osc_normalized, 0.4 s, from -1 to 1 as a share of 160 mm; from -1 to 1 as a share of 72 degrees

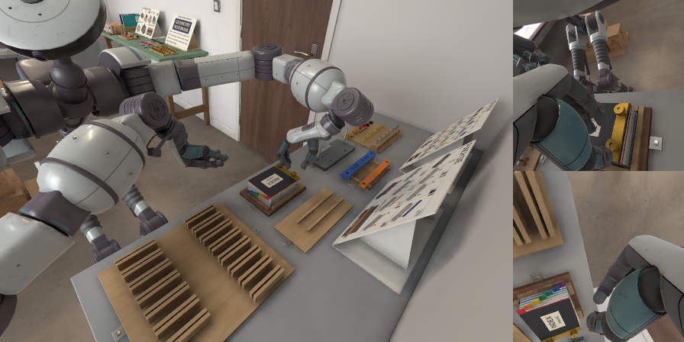R 496 216 144, 59 74 -33, -56 7 -83, 4, tips 21 41 153, 24 76 154, 9 54 93. L 654 412 111, -1 0 -100, 87 49 0, 30, tips 21 -33 153, 33 -83 155, 9 -83 155. Base. Camera 948 -196 584, -47 63 -62, 77 64 6

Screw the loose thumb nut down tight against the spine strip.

[0.000, 0.000, 0.000, 0.000, 0.000, 0.000, 0.93, 0.000, 0.000, 0.000, 0.000, 0.000, 0.000, 0.000, 0.000, 0.000, 0.002, 0.003, 0.020, 0.001, -0.005, 0.000, 0.47, 0.001, 0.013, 0.000, 0.000, -0.022, 0.005, 0.002, 0.001, -0.006, 0.000, 0.000, 0.000]
